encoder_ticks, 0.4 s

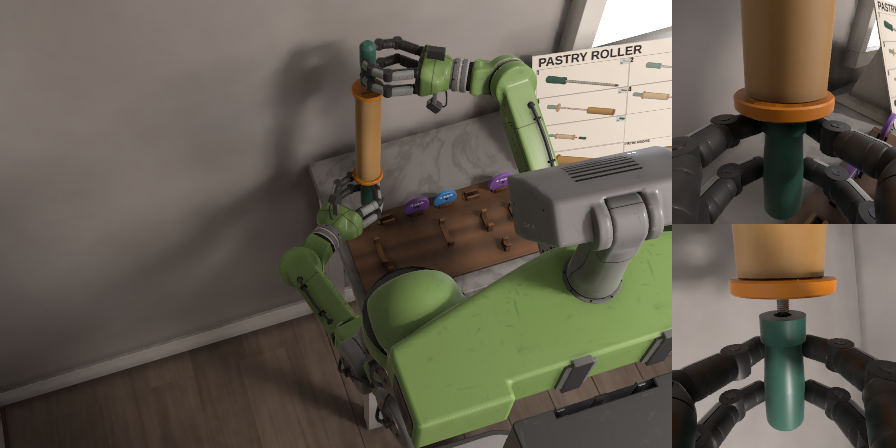R joints -5 21 18 86 88 -75 -108, 670 65 451, 49 87 -4, -85 49 18, 19, tips 18 -17 146, 18 18 146, -18 19 146, -18 -19 146. L joints 12 -11 50 30 111 -70 6, 615 87 133, 65 -74 -15, -74 -67 9, 22, tips 18 19 145, 18 -19 146, -18 -19 146, -18 19 146. Torso joints 820. Base. Camera -333 400 1710, 48 -12 -87, -30 -95 -3
1987,2286,2249,3026,3045,1199,816,19,18,-17,146,18,18,146,-18,19,146,-18,-19,146,2181,1922,2621,2394,3311,1256,2112,22,18,19,145,18,-19,146,-18,-19,146,-18,19,146,820,0,0,2048

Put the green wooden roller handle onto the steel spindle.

1986,2281,2246,3028,3045,1202,810,4,18,13,129,18,-25,118,-18,-25,119,-18,25,119,2181,1920,2622,2396,3313,1255,2111,7,18,-10,130,18,24,119,-18,22,122,-18,-23,119,820,0,0,2048
